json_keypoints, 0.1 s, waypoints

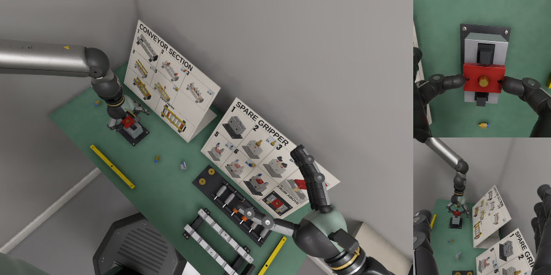R 417 -261 496, 43 90 -7, 87 -39 29, 126, tips 0 -75 145, 23 74 147, 0 74 147, -23 74 147. L 532 214 97, -1 -7 -100, -95 31 -1, 41, tips 0 32 129, 23 -78 145, 0 -27 130, -23 -78 145. Base. Camera 283 -140 888, 38 6 -92, 40 -91 11
{"right": {"points": [365.2, -368.7, 503.8, 352.9, -231.9, 474.6, 480.4, -289.4, 516.5], "thumb": [0.0, -75.3, 145.1], "index": [23.0, 73.6, 146.7], "middle": [0.0, 73.6, 146.7], "ring": [-23.0, 73.6, 146.7]}, "left": {"points": [533.3, 222.0, 216.6, 503.3, 223.1, 96.6, 561.0, 204.2, 97.3], "thumb": [0.0, 31.6, 128.7], "index": [23.0, -78.2, 145.0], "middle": [0.0, -26.8, 130.4], "ring": [-23.0, -78.4, 145.0]}, "base": [0.0, 0.0, 0.000]}

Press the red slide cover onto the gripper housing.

{"right": {"points": [364.5, -368.5, 504.5, 352.3, -231.7, 475.0, 479.8, -289.2, 517.3]}, "left": {"points": [533.4, 222.3, 216.3, 510.1, 220.8, 96.3, 554.4, 206.2, 96.9], "thumb": [0.0, 13.5, 121.3], "index": [23.0, -79.2, 144.7], "middle": [0.0, -0.2, 117.1], "ring": [-23.0, -78.3, 145.1]}}
